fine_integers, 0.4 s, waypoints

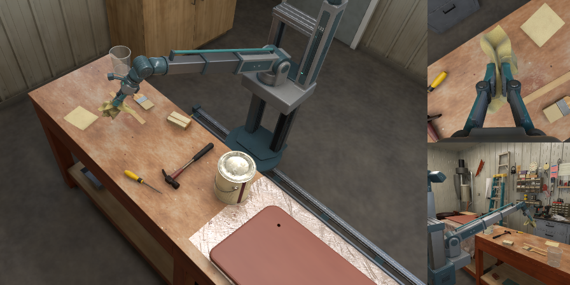R 935 -258 1140, 49 -29 -82, -51 -86 0, 7. Base. Camera 1581 803 2383, -50 -37 -78, -68 72 9
93480,-25762,113997,27527,-7622,8673,688,0,0,0

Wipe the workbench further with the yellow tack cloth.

94303,-37347,112018,26568,-9110,8643,548,0,-9,0
